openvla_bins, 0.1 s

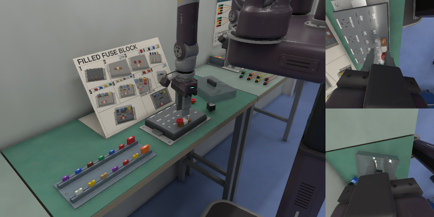R 329 -215 1243, -1 87 49, 73 34 -59, 26. L 72 3 940, -1 87 50, 48 44 -76, 31. Base. Camera 554, 1 -87 -49

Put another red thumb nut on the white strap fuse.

128 128 128 128 128 128 70 129 128 129 128 126 127 115 128 128 128
